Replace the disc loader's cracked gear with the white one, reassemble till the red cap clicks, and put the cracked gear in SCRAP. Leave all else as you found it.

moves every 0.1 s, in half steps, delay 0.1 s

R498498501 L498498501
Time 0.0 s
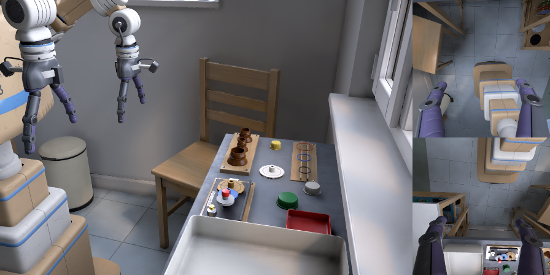C526 R420580422500600500525500597126t500426646i500574647e376500390 L446598499500600500475500403126t500575646i500426647e430513550

B502500501
B506500505
B512500511
B519500517
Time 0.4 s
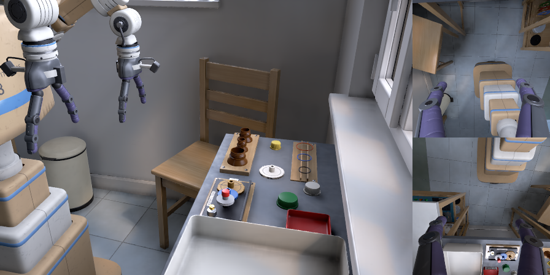C526 R422580422500600500524500597126t500426646i500574647e377501390 L447598500500600500476500403126t500575646i500426647e431513550

B524501522
B530501527
B535501532
B539501535
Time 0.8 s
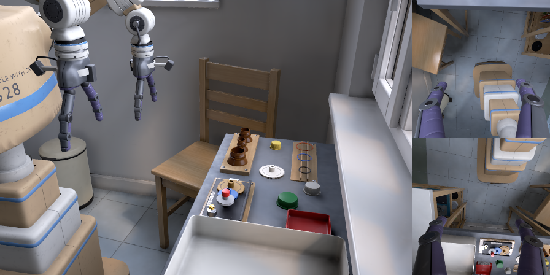C526 R437580425500600500518500598126t500426646i500574647e393501390 L457598504500600500483500402126t500575646i500426647e437513553

B542501538
B545502540
B546502541
B547502542
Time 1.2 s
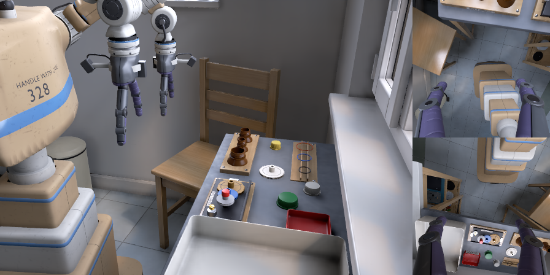C526 R461580432500600500507500600126t500426646i500574647e420501392 L472598513500600500493500400126t500575646i500426647e446513559

B546502542
B545502541
B543501538
B541501536
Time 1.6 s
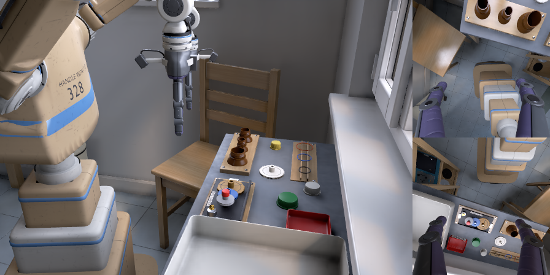C526 R486580443500600500495500600126t500426646i500574647e449501398 L487598525500600500506500400126t500575646i500426647e456513567

B536501532
B532501529
B526501524
B521501519
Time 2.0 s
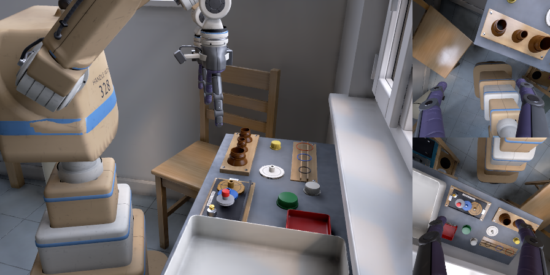C526 R504580453500600500486500599126t500426646i500574647e473500405 L498598534500600500514500401126t500575646i500426647e463513574

B515500514
B508500507
hold
hold
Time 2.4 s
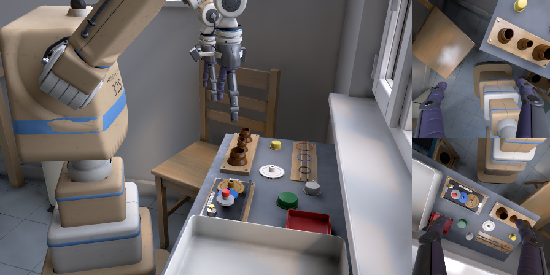C526 R511580457500600500482500598126t500426646i500574647e483500409 L502598538500600500518500402126t500575646i500426647e466512578

hold
hold
hold
R498500483500486500500t500510500i500490500
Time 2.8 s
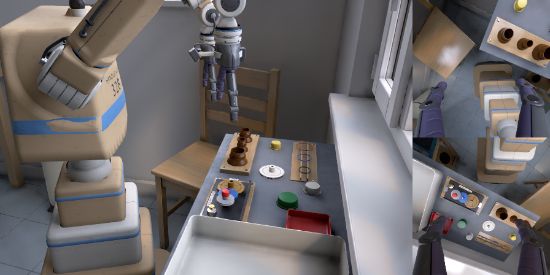C526 R510580457500600500482500598126t500426646i500574647e483501409 L502598538500600500518500402126t500575646i500426647e466513578

R498504465500472500500t500512500i500488500
R498514447502466499500t500511499i500489499
R499528436500466500500t500508499i500490499
R500544433500466500500t500506500i500489500
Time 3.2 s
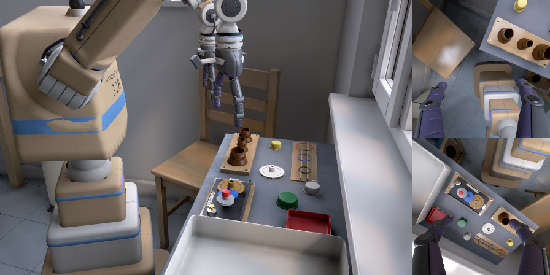C526 R510583449500600501464499593105t500439646i500560647e482501403 L501598538500600500518500402126t500575646i500426647e466513578

R501556435499464498500t500505500i500488500
R499566445499464498500t500505500i500488500
R498570452497466499500t500507500i500488500e512532470
R499570462498466501500t500508500i500488500e517536476
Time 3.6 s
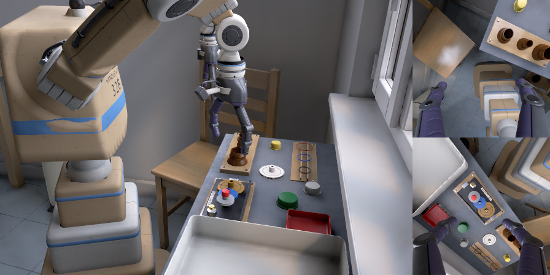C526 R511595437500600500442500581083t500446646i500546647e483508392 L501598538500600500518500402126t500575646i500426647e466513578

R499562471500466500500t500508500i500488500e522546478
R499550480499466498500t500508500i500488500e521542483
R498534487499468498500t500508500i500488500
R497516495499480498500t500508500i500488500
